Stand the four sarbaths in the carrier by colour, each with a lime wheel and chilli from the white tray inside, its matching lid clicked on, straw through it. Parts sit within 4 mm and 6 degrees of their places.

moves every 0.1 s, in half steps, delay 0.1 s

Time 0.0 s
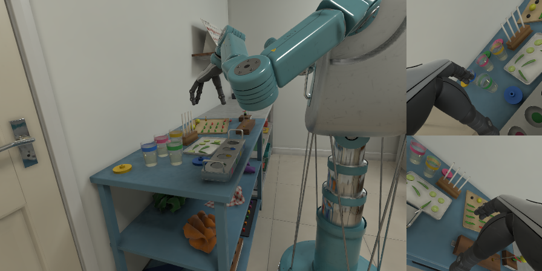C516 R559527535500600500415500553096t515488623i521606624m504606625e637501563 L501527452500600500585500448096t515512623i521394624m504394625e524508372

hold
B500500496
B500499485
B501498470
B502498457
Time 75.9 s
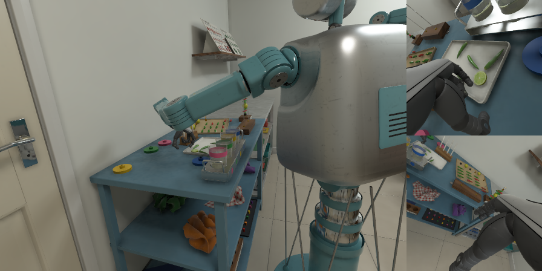C516 R665512517500600500424500565096t515488623i521606624m504606625e726466445 L469586499490599492422487439038t515490614i515417615m506457574e478531425

hold
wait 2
L505504489500490500500
L510506475500480500500e489486456
L513506468500478500500
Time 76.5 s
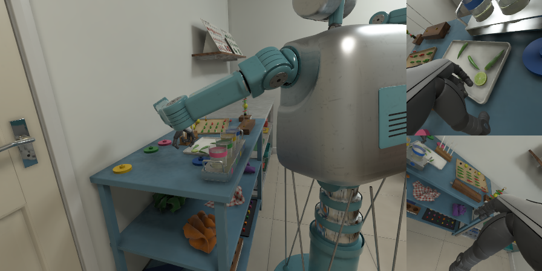C516 R665512517500600500424500565096t515488623i521606624m504606625e726466445 L470586498490599491424487437038t515490614i515417615m506457574e477531424

L515506469500478500500
L514512473500486500500
L510516478
L506516487
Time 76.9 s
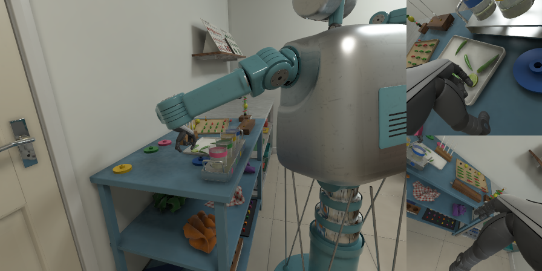C516 R665512517500600500424500565096t515488623i521606624m504606625e726466445 L473589491491599490434486426038t515490614i515417615m506457574e475527412

L504514498
L506508509
L508504520
L510500524
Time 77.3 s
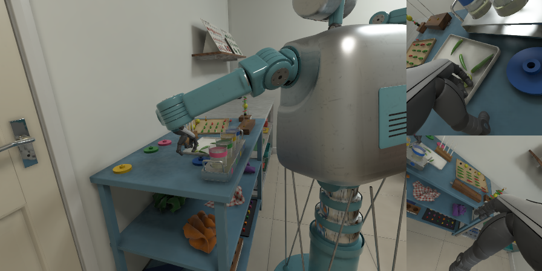C516 R665512517500600500424500565096t515488623i521606624m504606625e726466445 L474591491491599490434486426038t515490614i515417615m506457574e476528412

L508498523
L505490513
L502482504
L500478500
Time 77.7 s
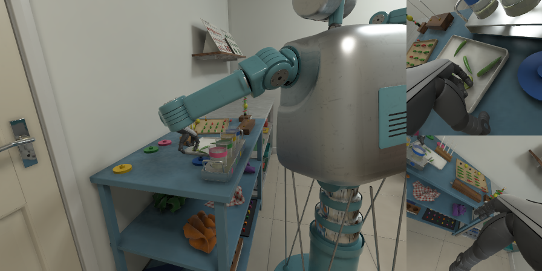C516 R665512517500600500424500565096t515488623i521606624m504606625e726466445 L475590495491599490434486426038t515490614i515417615m506457574e476530416

L500478500
L500486500
hold
hold
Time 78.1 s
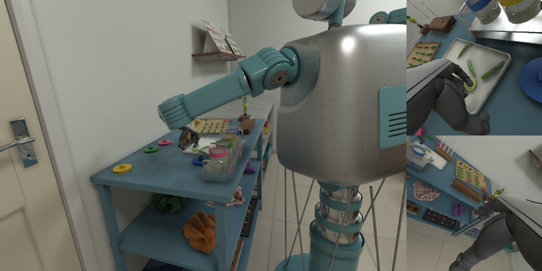C516 R665512517500600500424500565096t515488623i521606624m504606625e726466445 L475586495491599490434486426038t515490614i515417615m506457574e476528416

hold
L507502515501502498500t500497496i500502496
L517504529503506495500t501495493i501504493
L526506540507508493500t501495494i501504493
L525506544508510491500t501496496i501504496
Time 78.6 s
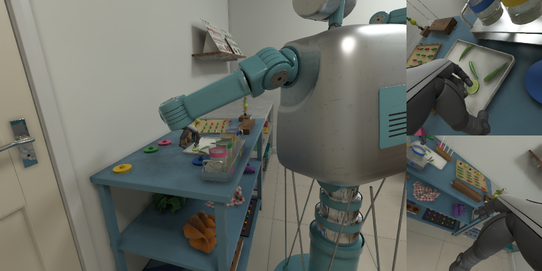C516 R665512517500600500424500565096t515488623i521606624m504606625e726466445 L477586498492599491432488427034t516487611i516419612m506457574e476530418

L523506540508508491500t500495498i500505498
L518504530506506495500t500499500i500501500
L511502515t500496499i500504499m500500499
Lt500499500i500501500m500499500
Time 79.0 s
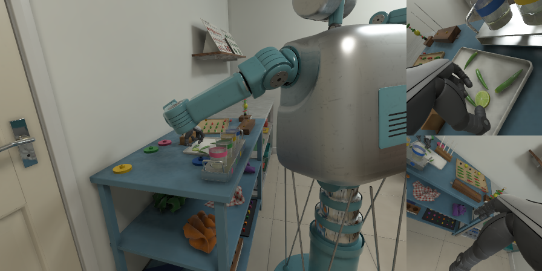C516 R665512517500600500424500565096t515488623i521606624m504606625e726466445 L482588507498600497428496431026t516482607i516424607m506457574e479534425

L500500500t500497499i500504499m500500499
Lt500499500i500500501m500500501
L500502500i500502500m500501500
L500520500i500499500m500500501
L500536500501502498500
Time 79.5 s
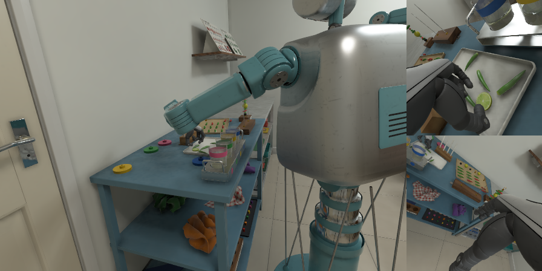C516 R665512517500600500424500565096t515488623i521606624m504606625e726466445 L483588507498600498427497431023t516480607i516427608m506457574e479535426

L500536500i500499500
L500526500502500501500
L500514500
hold
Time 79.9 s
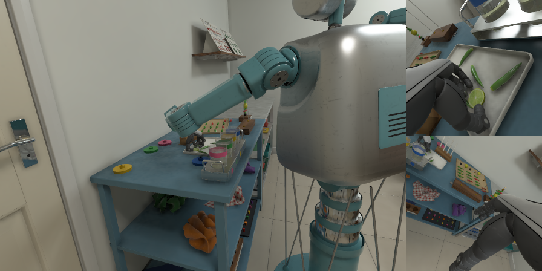C516 R665512517500600500424500565096t515488623i521606624m504606625e726466445 L483595507498600498427497432023t516480607i517426607m506456575e481537426

hold
Lt501497500i500502501
Lt501498499i500501500m500500499
Lt500496499i500503500m500500498
Lt501494499i501505499m500500497
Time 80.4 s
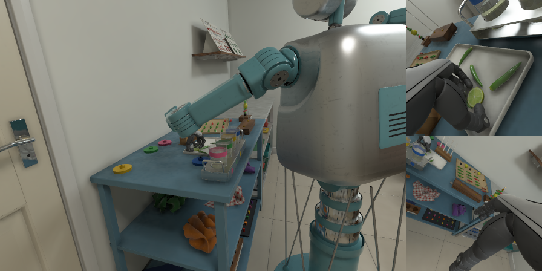C516 R665512517500600500424500565096t515488623i521606624m504606625e726466445 L483595508498600499427498432021t517478607i517427607m506456575e481537426

Lt500494499m500500497
Li501504499m500500497
Lt500496499i500504499m500500497
Li500503500m500500497
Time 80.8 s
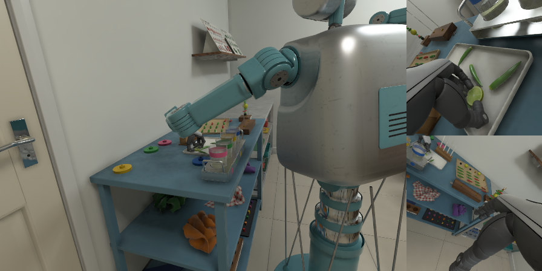C516 R665512517500600500424500565096t515488623i521606624m504606625e726466445 L483595507498600498427497432014t517473605i517431606m506456571e481537426

Lt501499500m500500497
Li500501501m500500497
Lm500500497
L500494500t500499500m500500499
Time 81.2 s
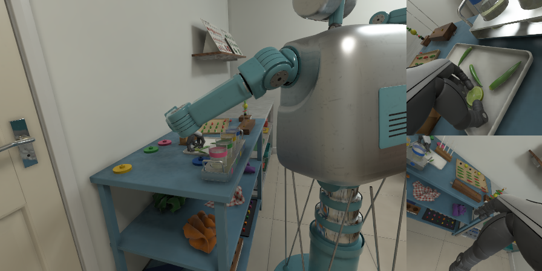C516 R665512517500600500424500565096t515488623i521606624m504606625e726466445 L483595507498600498427497432013t517473606i517433606m506456567e481537426

L500488500m500500501
L498478499m500500503
L498468499m500500504
L500460500
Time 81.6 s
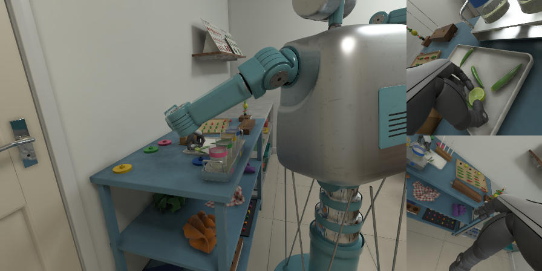C516 R665512517500600500424500565096t515488623i521606624m504606625e726466445 L483593507498600498427497432013t517472606i517433607m506456567e480536426

L502460501m500500503
L500474500
Lm500500502
L500500500
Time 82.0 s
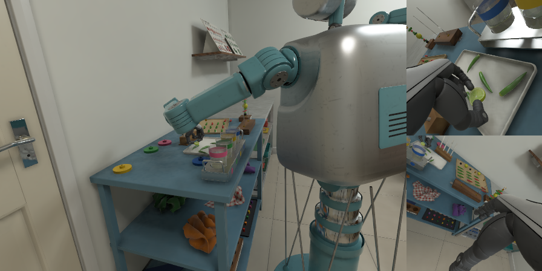C516 R665512517500600500424500565096t515488623i521606624m504606625e726466445 L483585507497600498427497432012t517472606i517433607m506456571e479534425

hold
Lm500500501
hold
L502490494
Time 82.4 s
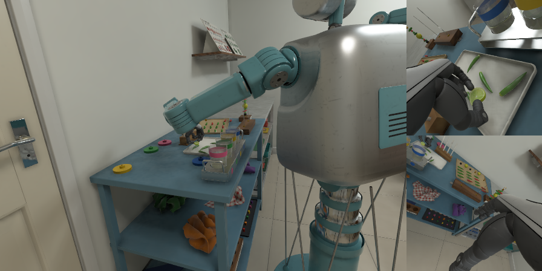C516 R665512517500600500424500565096t515488623i521606624m504606625e726466445 L483585507498600498427497432012t517472606i517433607m506456572e479534425

L505470486498502499500
L512454469498504499500
L519448445500508500500e480456442
L527450423500508500500
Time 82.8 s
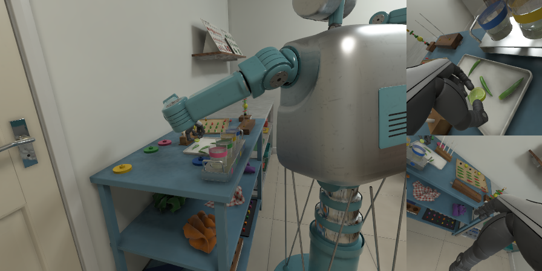C516 R665512517500600500424500565096t515488623i521606624m504606625e726466445 L484580504498600498426497433012t517472606i517433607m506456573e477531422

L532456412500510500500
L532464408498510499500
L532468408500510497500
L534470406500510497500
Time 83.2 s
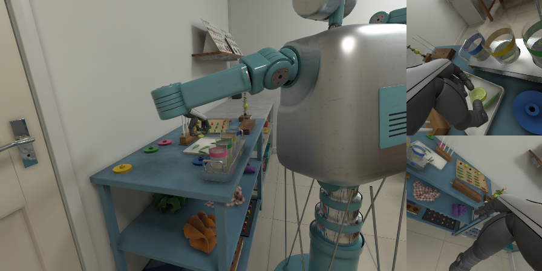C516 R665512517500600500424500565096t515488623i521606624m504606625e726466445 L490570486497600498422496438012t517472606i517433607m506456573e473516404

L532472405498510499500e517352444
L532476405498510499500
L532478405500510497500
L533482404501510498500
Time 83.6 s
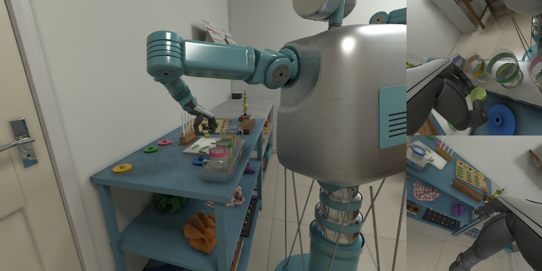C516 R665512517500600500424500565096t515488623i521606624m504606625e726466445 L497564466497600498417496444012t517472606i517433607m506456573e477486391

L533486404500510500500
L529496413498508499500
L525510429498506499500
L518520449498506499500
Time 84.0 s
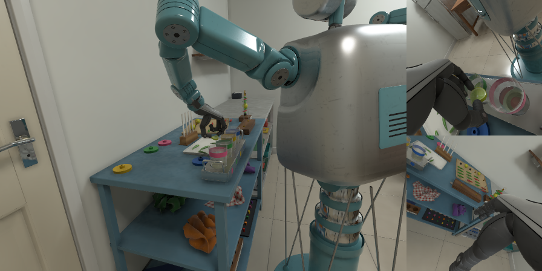C516 R666512517500600500424500565096t515488623i521606624m504606625e726466445 L505561444497600499413497451012t517472606i517433607m506456573e489470378

L511526471
L505522486
L501510496500502500500
Le498496506
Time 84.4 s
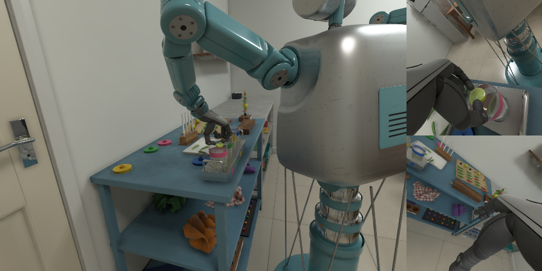C516 R665512517500600500424500565096t515488623i521606624m504606625e726466445 L507566439497600498412497452012t517472606i517433607m506456573e489470378

R500500500
hold
hold
Lt500501501i500499501
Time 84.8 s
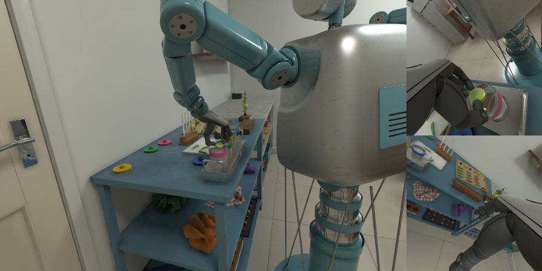C516 R665512517500600500424500565096t515488623i521606624m504606625e726466445 L507566439497600499412497453012t517472606i517433607m506456573e489470378

L500498500t500504501i500496501m500500501
Lt499507500i499494500
L500496500t499508501i499494500m500500501
L500486500t499505500m500500501
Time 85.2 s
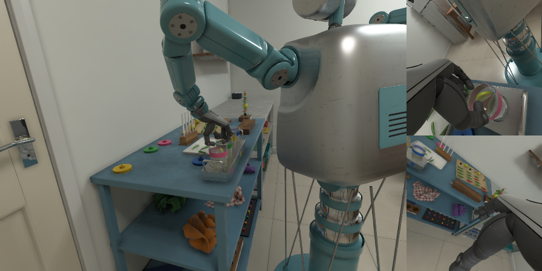C516 R665512517500600500424500565096t515488623i521606624m504606625e726466445 L507566439497600499412497453017t517476607i517430608m506456573e489470378

L500474500
L500472500
L500476500
L500486500
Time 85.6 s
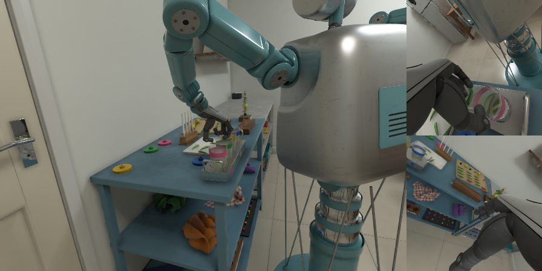C516 R665512517500600500424500565096t515488623i521606624m504606625e726466445 L507561438497600499412497453024t516480607i516426608m506456574e492467376

hold
hold
hold
hold
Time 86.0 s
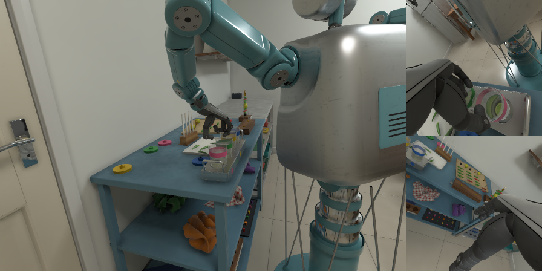C516 R665512517500600500424500565096t515488623i521606624m504606625e726466445 L507559438497600499412497453024t516480607i516426608m506456574e492467376

Lt501502504i500496506m500500504
Lt501509513i500487515m499497521
Lt502520517i501476516m498475542
Lt498527512i503474509m498452544
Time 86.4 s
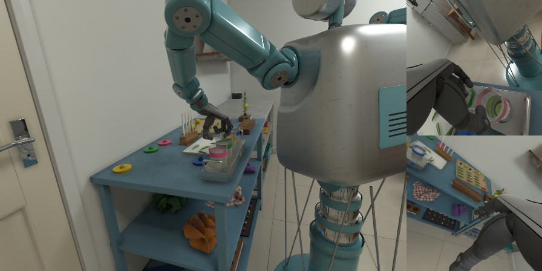C516 R665512517500600500424500565096t515488623i521606624m504606625e726466445 L507560438497600499412497453029t517483611i516421615m506457580e492467376

Lt499523505i505483503m499442530
Lt499513500m500458511
Lt499505499i503498500m500479501
Lt499502499i501500500m500492499
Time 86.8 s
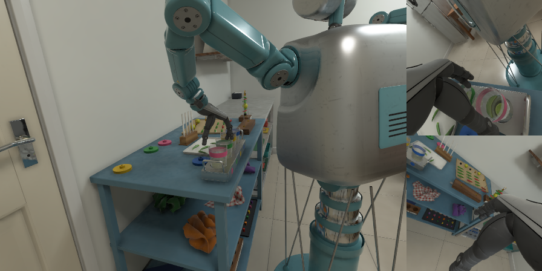C516 R665512517500600500424500565096t515488623i521606624m504606625e726466445 L507560438497600499412497453096t516510624i520394624m504401626e492467376

Lm500497500
hold
hold
L501488520500496500500t500488502i500509501m500507500
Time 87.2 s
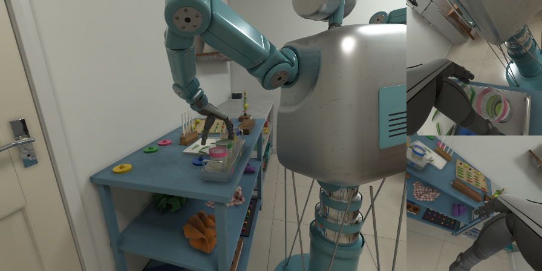C516 R665512517500600500424500565096t515488623i521606624m504606625e726466445 L507560438497600499412497453096t515512623i521394624m504394625e492467376

L502478543500494500500t500483502i500514501m500512500
L504482568500492500500t500483502i500514501m500512500
L504490588500490500500t500487500i500511500m500512500e455524554
L504496600501488498500t500489500i500512500m500512500e450534565
